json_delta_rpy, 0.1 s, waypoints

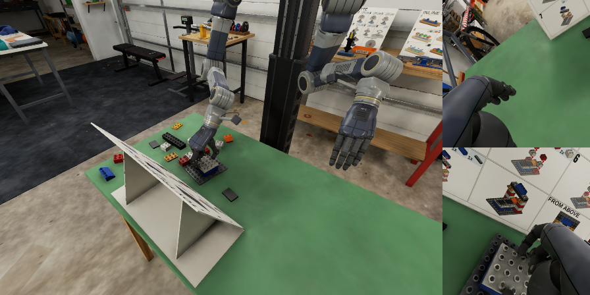R 475 5 38, 2 11 -99, 99 -17 0, 35, tips 16 13 113, 16 81 114, 6 45 63, -10 43 57, -22 41 52. L 288 371 165, 0 0 -100, -99 -11 0, 96, tips 15 12 123, 21 -106 124, 4 -106 125, -13 -107 122, -28 -104 102. Base. Camera 855 415 563, -58 -51 -63, -65 76 -2

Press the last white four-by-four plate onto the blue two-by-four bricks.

{"right": {"position": {"x": -1.7, "y": -3.1, "z": -1.7}, "rotation": {"roll": -0.2, "pitch": -0.3, "yaw": 0.0}, "grip": 0.21, "thumb": {"thumb_x": 1.4, "thumb_y": 24.8, "thumb_z": -6.2}, "index": {"index_x": 2.7, "index_y": -24.1, "index_z": -8.1}, "middle": {"middle_x": 0.0, "middle_y": -0.1, "middle_z": 0.0}, "ring": {"ring_x": -0.1, "ring_y": 0.4, "ring_z": 0.6}, "little": {"little_x": 0.6, "little_y": 0.1, "little_z": 1.0}}, "left": {"position": {"x": 0.8, "y": -0.5, "z": 0.3}}, "base": {"forward": 0.5, "left": 0.5, "turn_left": 0.0}}
